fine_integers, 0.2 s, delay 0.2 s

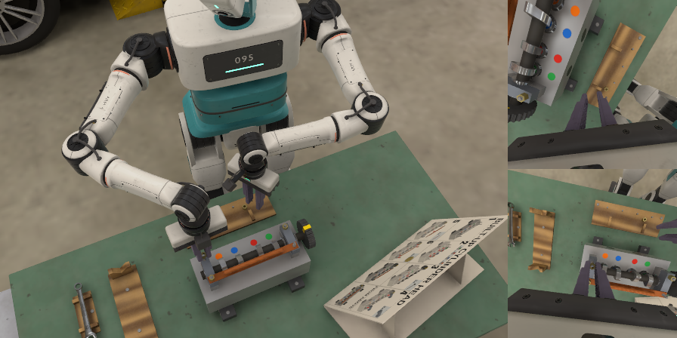R 524 -213 187, 0 -1 -100, -18 98 -1, 12. L 379 -43 115, 0 0 -100, -75 -66 0, 23. Base. Camera 1039 -197 1342, -52 12 -84, 26 96 -2
52410,-21300,18673,2801,-31269,168,1196,37913,-4320,11494,-28580,12967,9,2309,0,0,0

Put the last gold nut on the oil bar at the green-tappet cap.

52410,-21271,18640,2770,-31284,168,0,34660,-5851,8049,-31451,960,37,2309,0,0,1
